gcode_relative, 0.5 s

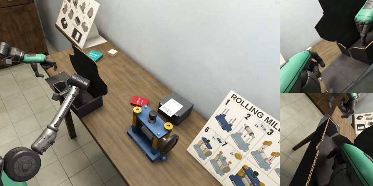R 628 -38 836, 20 -1 -98, 5 100 0, 51, tips 12 3 124, 13 93 126, 6 44 72, -10 41 64, -22 40 57. L 573 189 867, 30 -26 -92, -91 22 -36, 37, tips 15 -11 113, 15 -83 114, 6 -43 75, -10 -40 66, -21 -39 59. Base. Camera 377 -727 1559, 49 53 -69, 78 -62 7

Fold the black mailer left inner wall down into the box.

T1 G91 G1 X-0.1 Y-0.2 Z-0.4 A0.0 B0.0 C0.0 S54.5
T1 M100 (middle) 0.0 -0.1 1.1
T2 G91 G1 X-4.6 Y1.5 Z-40.5 A8.3 B-2.8 C-10.5 S37.2
